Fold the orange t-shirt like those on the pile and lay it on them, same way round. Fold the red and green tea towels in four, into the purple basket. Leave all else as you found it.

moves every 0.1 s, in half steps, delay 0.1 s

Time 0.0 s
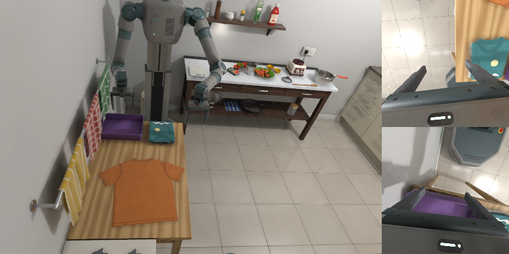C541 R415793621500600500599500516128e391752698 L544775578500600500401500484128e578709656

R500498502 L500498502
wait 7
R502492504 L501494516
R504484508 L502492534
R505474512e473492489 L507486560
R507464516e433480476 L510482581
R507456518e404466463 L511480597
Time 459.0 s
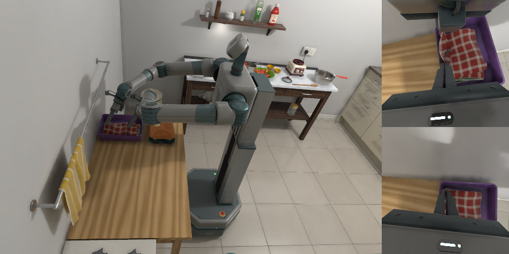C541 R399783564459587474493525596005e479718648 L434785565453587487492511599003e479697496

R499514543493498497500 L497522546493500495500e503516571
R498514541493500495500 L497522546493498497500
R498516539491498496500 L499522543493498497500
R500516539491498496500 L501522543491498496500
R500516539491498496500 L498520541491500496500
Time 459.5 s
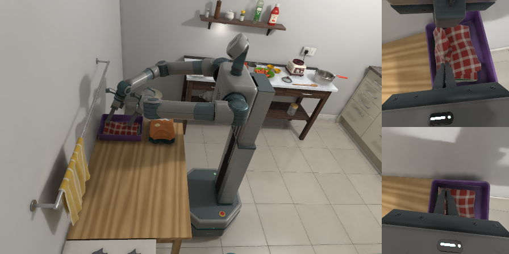C541 R398787573462587469493531595005e482720656 L433791575456588481492517598003e480701510

R498516541493498495500 L499522543493500495500
R498516539493498495500 L498522541493498497500
R500516537493498497500 L498522541493498497500
R500516539493498497500 L498522541493498497500
R500516539493496497500 L500522541493498495500
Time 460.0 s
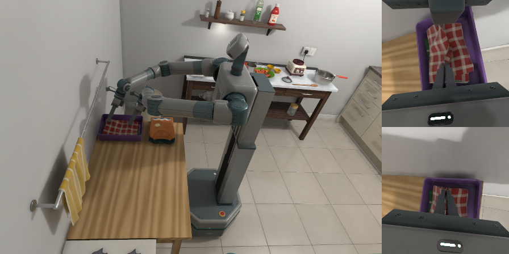C541 R397791582465586463492537593005e486723662 L432796584459588475492524597003e483706525

R499516535493498495500 L500520537493498497500
R498514531493498497500 L499516533493498497500
R501510522 L499512525
R501508516498498498500 L500508518
L502504510498500500500
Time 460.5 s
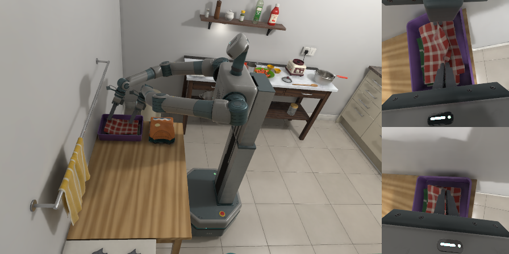C541 R396795589467585458491542591005e488725666 L432800592462587470491529595003e488711539

hold
hold
hold
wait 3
L503498495
R504496497
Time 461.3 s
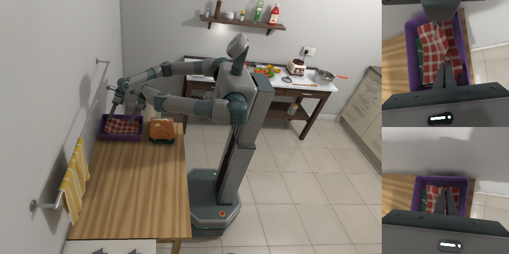C541 R396796591468585457491542590005e489725666 L432801594462587469491530595003e490712541

hold
hold
hold
R502498498500500500529 L502496498500500500529
hold
hold
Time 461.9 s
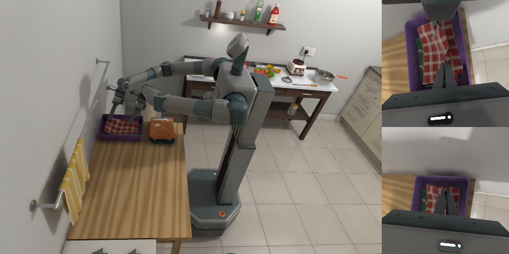C541 R396796590468585457491542590016e489725666 L432801594462587469491530595005e489712541

hold
R504496499 L504498499
R503496504 L503498504502500500500
R502496508 L503498505
R502498510 L502498510504500499500
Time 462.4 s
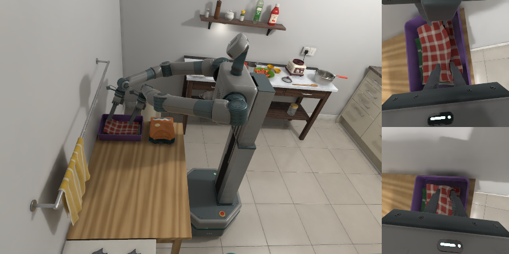C541 R396796591468585457491542590034e489725666 L432801594462587469491529595032e490712541

R502498512 L502496512506500501500
R501496512 L501496512
R501494514 L501494512506500501500e502496510
R499492516e499492504 L499494515508500500500
R500490520 L499490516511500502500
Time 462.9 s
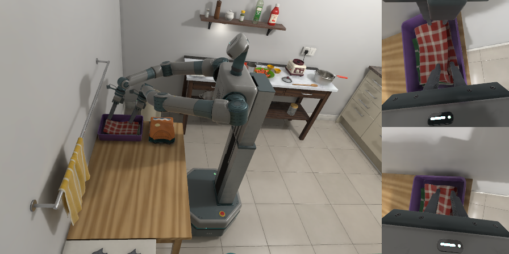C541 R396795594468585457491542590034e489725667 L431801597462588472491526596032e490712542

R500486520 L500486518513500501500
R502482518 L502482520513500501500
R504476518 L504476520513500501500
R508466517 L508468517511500502500
R511456514 L513458512511500502500
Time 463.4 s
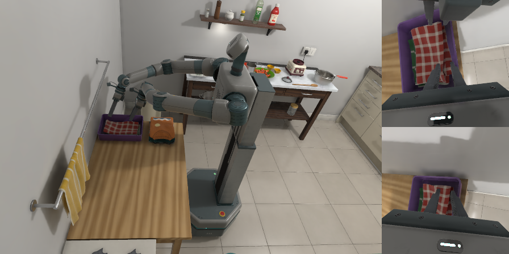C541 R396792598468585457491542590034e490723670 L431798601461590480491518598032e488710540

R518446508 L516448507508500500500
R521440504 L521440504506500501500
R525438501 L523438501506500499500e487464478
R524440497 L522438497506500501500e485460479
R520448498 L520448496
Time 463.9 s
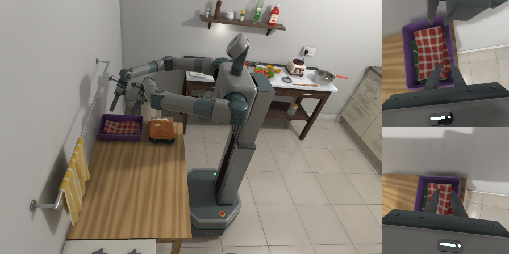C541 R399781600468585457491542590034e491718676 L435787603461591485491512599032e485704535

R518460496 L518460496
R511472496 L511474496
L507484496
hold
hold
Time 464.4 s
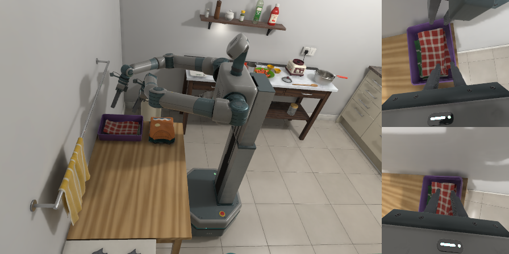C541 R402775600468585457491542590034e492715679 L437780603460591487491511599032e483698531

hold
R507494505498500500540 L512488491502498500540
R513488514498500498540 L525476482506498501540
R522482526496498499540 L540458469511498502540
R529476533493496497540 L554444456513498501540
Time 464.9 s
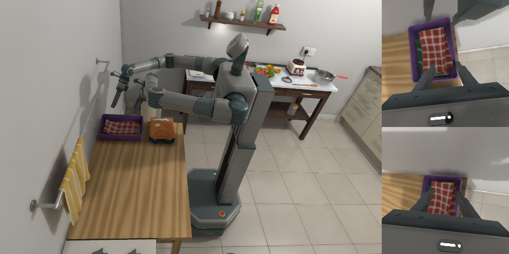C541 R403774601469584456491543590074e493715680 L439778601460591488490509599072e483697529

R537474539493496497540 L564438446515498501540
R539474541491496496525 L571440438515498501522e484462405
R544480542491496496500 L570446432515498501500
R545484540491496496500 L571454428512498499500
R549492539492496493500 L569462422509498496500
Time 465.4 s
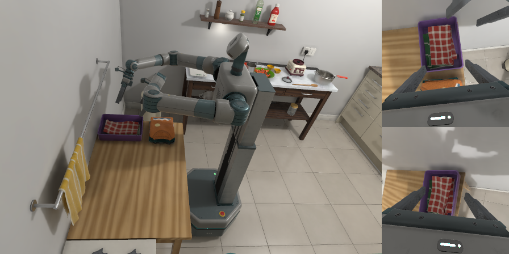C541 R411769611472582450490549586128e502713691 L454765588459591498489497599128e479688506

R551494536492496493500 L569466418507498494500
R552496534492494491500e532494534 L568470414507500494500
R554498534492494491500 L567472412507500494500e508484404
R556498533492494489500 L567474408505500497500
R558498533492494489500 L566476404505500497500
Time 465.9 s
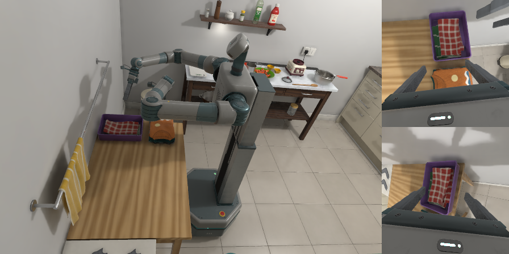C541 R421769618478581445490554584128e508713698 L466759572461592503488492599128e479686489

R561500530492494489500 L565480402505500495500
R561502528494494491500 L563484399505500495500
R561504526494494491500 L560488397505500495500e534496389
R558502523494494491500e534500524 L557490402505500495500e537496394
R551502518494496493500e526498519 L546494417e534498411
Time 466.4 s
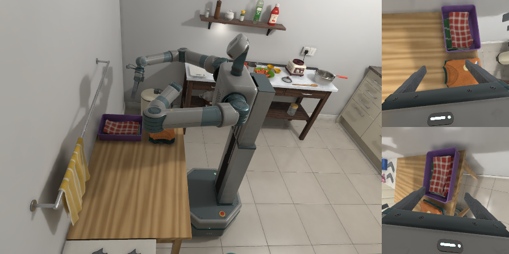C541 R433770625486579440490559580128e517712705 L479756552463593508488487598128e484684467

R539500512495496495500 L534494438504500497500e530500430
R526502505 L521500463
L510500481
hold
R502498500
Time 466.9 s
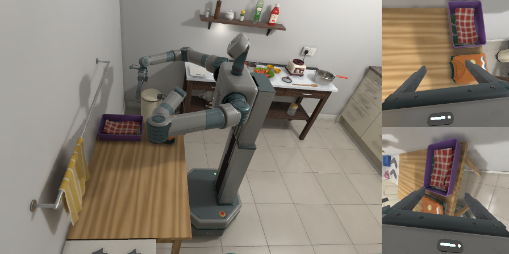C541 R439770627489577438490562578128e522712708 L484755542464593510488485598128e490684453

hold
hold
hold
hold
hold
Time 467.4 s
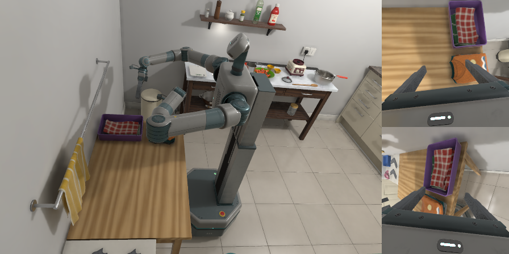C541 R439770627490577438490562578128e522712708 L485755542465593509488486598128e490684453

hold
hold
hold
hold
hold
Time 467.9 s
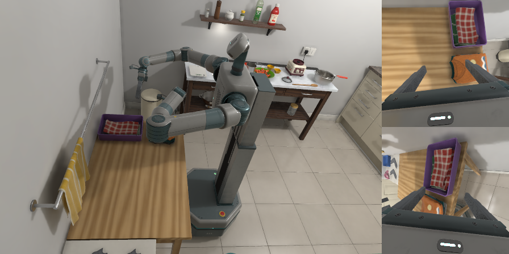C541 R439770627490577438490562578128e522712708 L484755542465593509488486598128e490684453

done
